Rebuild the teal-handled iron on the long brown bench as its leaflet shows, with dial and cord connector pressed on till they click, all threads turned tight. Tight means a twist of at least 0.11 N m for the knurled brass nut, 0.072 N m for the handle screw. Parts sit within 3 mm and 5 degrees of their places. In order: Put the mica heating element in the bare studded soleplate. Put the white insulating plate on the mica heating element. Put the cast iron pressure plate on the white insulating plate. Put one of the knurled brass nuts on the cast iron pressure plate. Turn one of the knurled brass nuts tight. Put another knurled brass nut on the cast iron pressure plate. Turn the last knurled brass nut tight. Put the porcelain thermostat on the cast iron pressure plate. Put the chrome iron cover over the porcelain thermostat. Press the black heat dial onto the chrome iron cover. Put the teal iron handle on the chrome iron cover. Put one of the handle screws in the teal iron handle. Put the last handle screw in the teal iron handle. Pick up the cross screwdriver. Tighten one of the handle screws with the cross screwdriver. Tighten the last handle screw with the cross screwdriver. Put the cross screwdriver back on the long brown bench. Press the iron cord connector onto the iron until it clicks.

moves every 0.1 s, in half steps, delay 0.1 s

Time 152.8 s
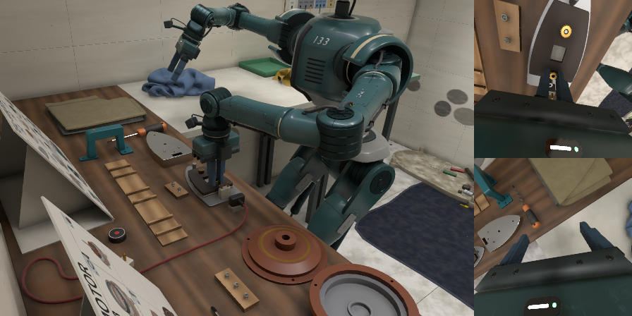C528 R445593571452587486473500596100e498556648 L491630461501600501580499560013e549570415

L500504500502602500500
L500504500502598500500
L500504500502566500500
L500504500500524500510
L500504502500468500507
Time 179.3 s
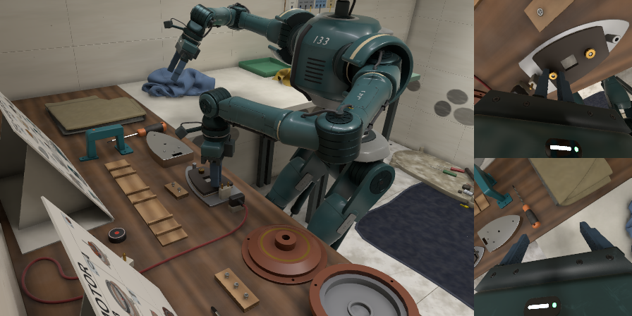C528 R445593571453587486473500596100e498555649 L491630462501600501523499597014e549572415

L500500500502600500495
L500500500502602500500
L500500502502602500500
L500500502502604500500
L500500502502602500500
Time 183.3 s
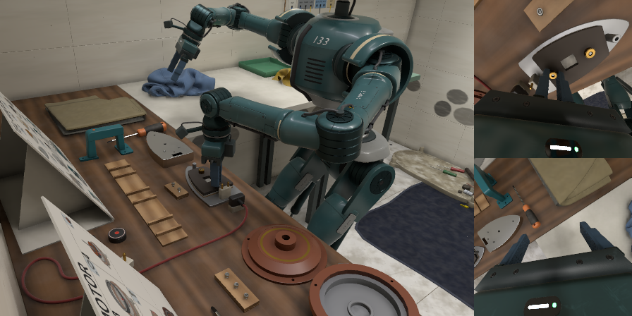C528 R445593571453587486473500596100e498555648 L491630462501600501523499597014e549572415

L500500500502600500495
L500500500502602500500
L500500502502602500500
L500500502502602500500e500488498
L500500502502602500500
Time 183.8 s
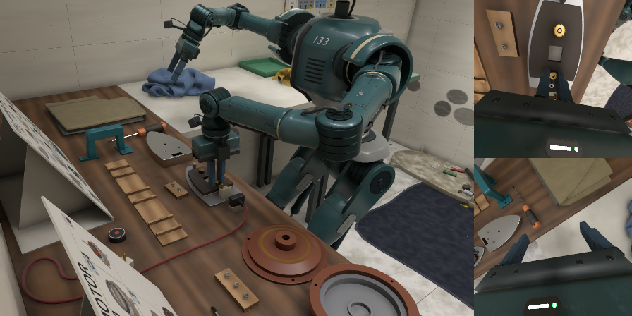C528 R445593571453587486473500596100e498555648 L491630462501600501591498540013e549571415

L500500502502596500500
L502500502502564500500
L502500502502528500500
L502500502502508500500
hold
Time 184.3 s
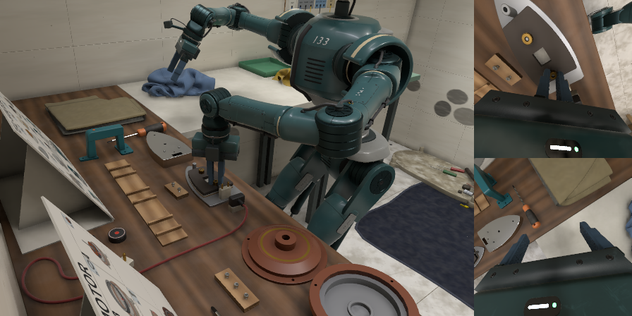C528 R445593571453587486473500596100e498555649 L491630462501600501599499483013e549569415

hold
L502500502500456498510
L502498502498412498507
L500498500498396500500
L498500498498396500500
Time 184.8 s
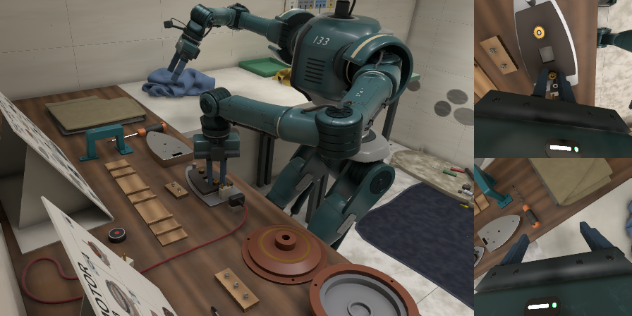C528 R445593571453587486473500596100e498555649 L491630462501600501597499523020e549570415

L500502498498398500500
L500500500498398500500e500500500
L500500500498398500500
L500500500498404500500
L500500500500436500500
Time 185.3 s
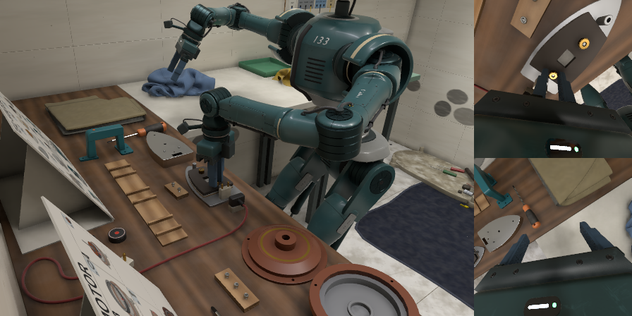C528 R445593571452587486473500596100e498555648 L491630462501600500537499593020e549571415

L500500500500480500490
L500500500500534500500
L500500500502578500500
L500500500502600500495
L500500500502602500500
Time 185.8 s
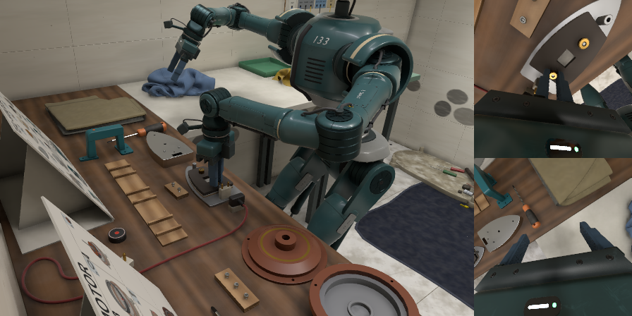C528 R445593571453587486473500596100e498555649 L491630462501600501554498584014e549571415

L500500500502602500495
L500500500502602500500
L500500500502602500500e500488498
L500500500502596500500
L500498500502564500500
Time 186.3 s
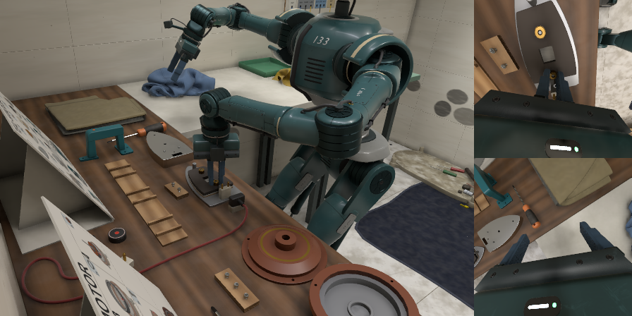C528 R445593571453587486473500596100e498555649 L491630462501600501600499505014e549570415

L500498500500522500510
L500498500500466500506
L500500500498422500500
L502502500498402500500
L500500502498398500500
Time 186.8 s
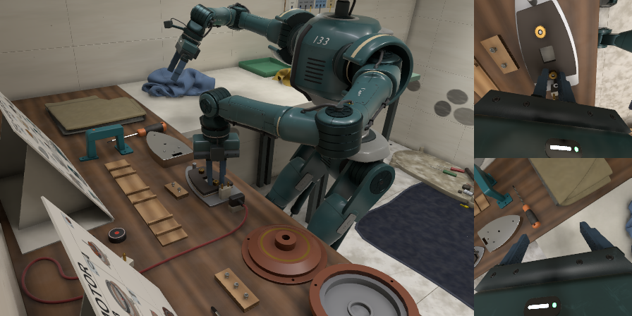C528 R445593571452587486473500596100e498555649 L491630462501600501597499523020e549570415

L500500500498398500500
L500500500498396500500
L500500500500398500500e500500500
L500500500500406500500
L500500498498436500500
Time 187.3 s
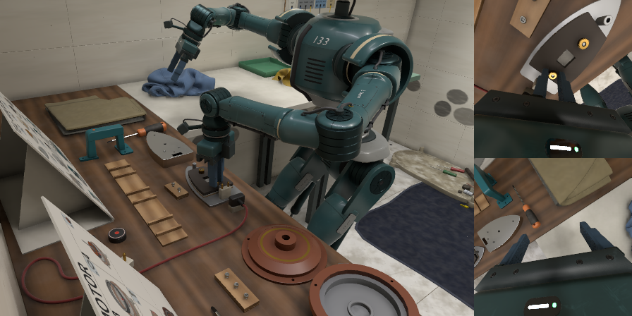C528 R445593571453587486473500596100e498555648 L491630462501600501537498593020e549571415

L500500500498478500490
L500500500500534500500
L500500500502580500500
L500500500502600500500
L500500500502602500500
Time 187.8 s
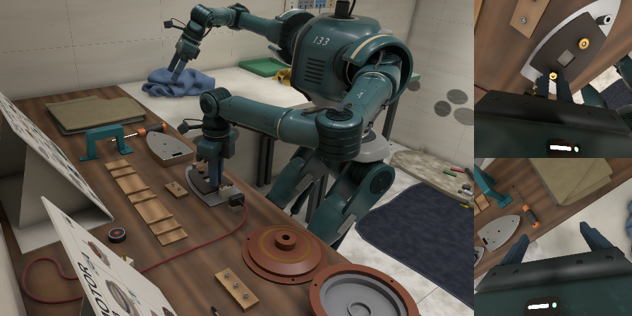C528 R445593571452587486473500596100e498556648 L491630462501600501554499584014e549571415

L500500500502602500495
L500500500502602500500
L500500500502602500500
L500500500502596500500
L500500500502564500500
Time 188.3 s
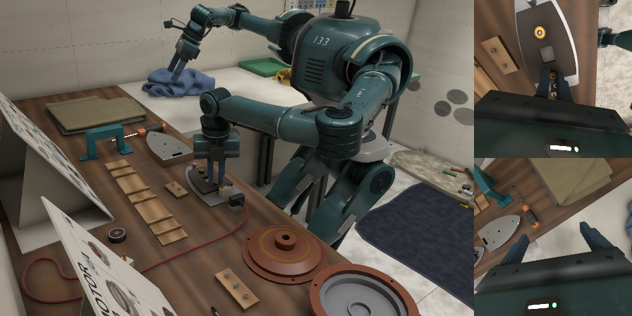C528 R445593571453587486473500596100e498556648 L491630462501600501600499504014e549570415

L500500500500522500510
L500500500500466500506e498494500
L500500500500420500500
L500500500498400500500
L502500500498398498500
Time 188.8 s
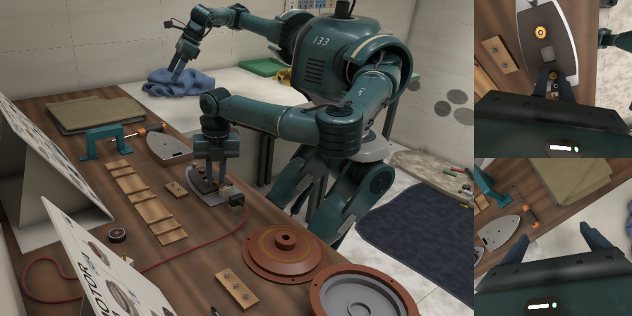C528 R445593571453587486473500596100e498556648 L491630462501600501599499514020e549569415

L500500500498398500500
L500500500498398500500
L500500500498398500500
L500500500500404500500
L500500500500436500500
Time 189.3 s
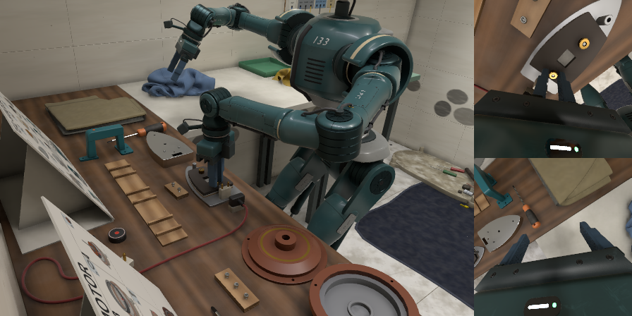C528 R445593571452587486473500596100e498556648 L491630462501600501546499589020e549572415

L500500500500480500490
L500500502500534500500
L500500500500578500500e500488498
L500500500502598500500
L500500500502602500495
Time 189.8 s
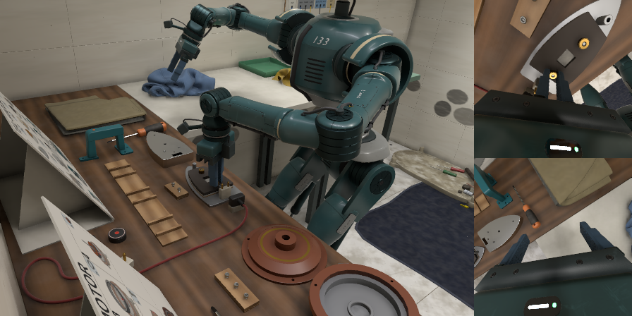C528 R445593571452587486473500596100e498556648 L491630462501600501546499589014e549571415

L500500500502602500500
L500500500502604500500
L500500500502604500500
L500500500502596500500
L500500500502562500500
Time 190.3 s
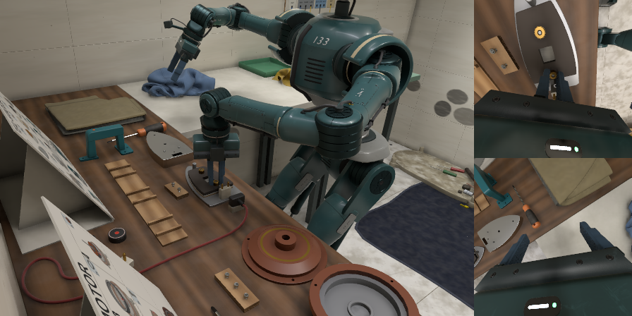C528 R445593571453587486473500596100e498555648 L491630462501600501600499504014e549570415

L500500500500520500510
L500500500500466500506
L500500500500422500500
L500500500498400500500e500500500
L502500500498398500500
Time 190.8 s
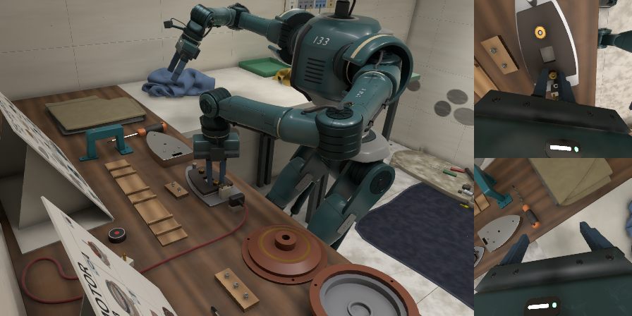C528 R445593571453587486473500596100e498555648 L491630462501600501597499523020e549570415

L500500500498398500500
L500500500498398498500
L500500500498398498500
L500500500498404500500
L500500500500436500500
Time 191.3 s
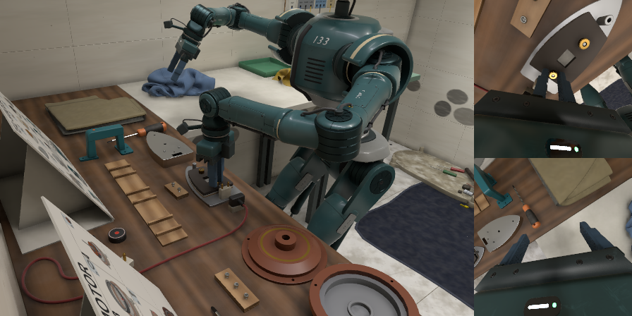C528 R445593571453587486473500596100e498555649 L491630462502600500537499593020e549572415

L500500500500478500490
L500500500500534500500e500490498
L500500502502580500500
L500500500502600500500
L500500500502602502500
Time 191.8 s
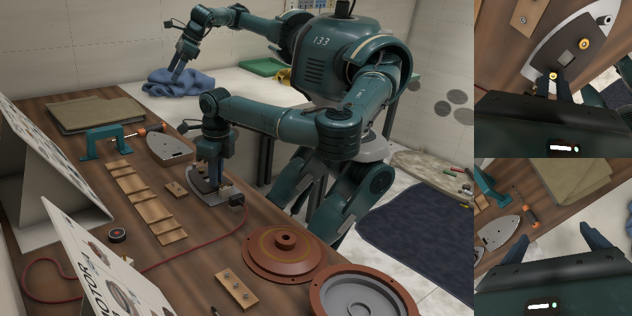C528 R445593571453587486473500596100e498556649 L491630462502600501546499589014e549571415

L500500500502602502495
L500500500502604500500
L500500500502604500500
L500500500502596500500
L500500500500562500500
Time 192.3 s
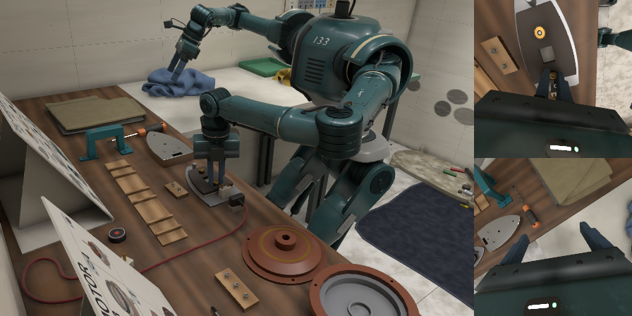C528 R445593571453587486473500596100e498555648 L491630462501600501599499513014e549570415

L500500500500528500500
hold
hold
L500500500500458500510
L500500498500416500506e500498500
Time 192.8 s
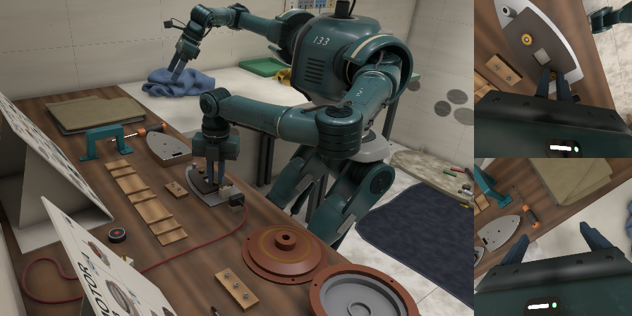C528 R445593571453587486473500596100e498556648 L491630462501600501599499487015e549570415

L500500498498400500500
L500500500498398500500
L500500502500398500500
L500500500500398500500
L502500498498398500500
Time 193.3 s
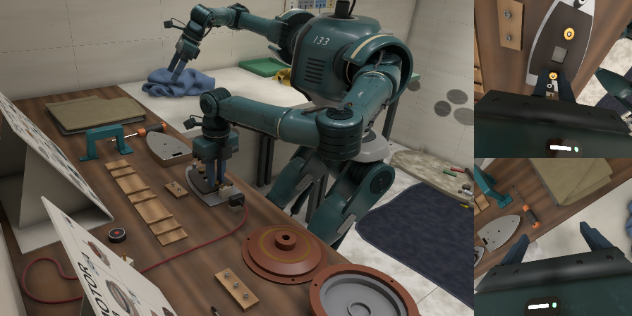C528 R445593571453587486473500596100e498555648 L491630462501600501569498572020e549571415

L500500500498404498500
L500500500500436498500
L500500500500478500490
L500500500500534502500
L500500500500580500500
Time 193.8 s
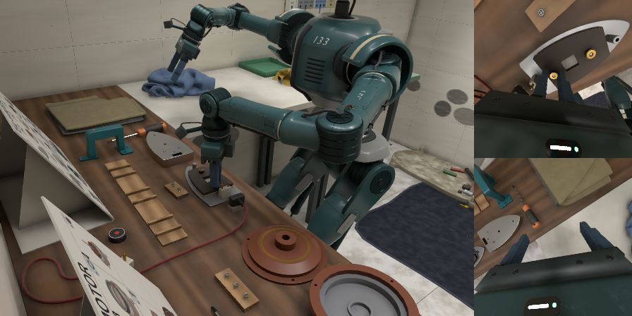C528 R445593571453587486473500596100e498555648 L491630462501600501523499597015e549572415

L500500498500598500500e500490498
L500500498502602500500
L500500498502604500495
L500500498500602500500
L500500498500602502500
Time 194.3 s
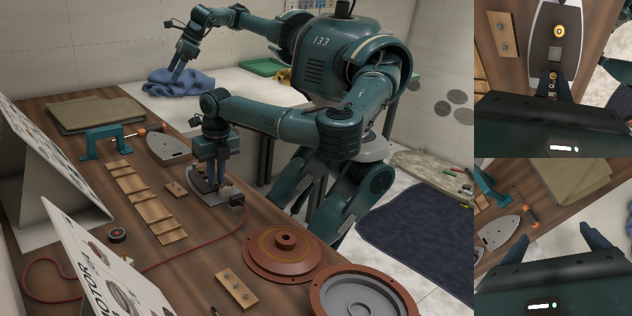C528 R445593571453587486473500596100e498556649 L491630462501600501591498540014e549571415

L500500498502596500500
L500500498500564500500
L500500498500522500510
L500500498500466500506e498492500
L500500500498420500500
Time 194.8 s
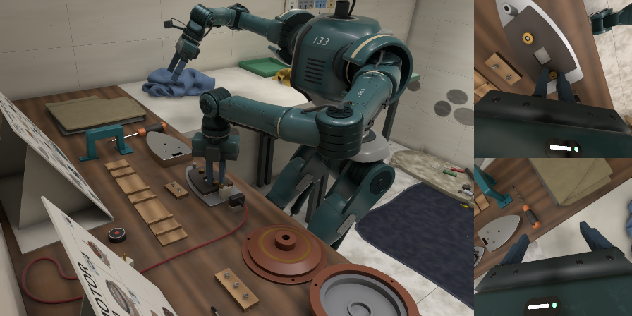C528 R445593571452587486473500596100e498556648 L491630462501600501599499489023e549570415

L500500502498400500500
L502502502500400500500
L500500500500400500500
L500500500498398498500
L500500500498398498500
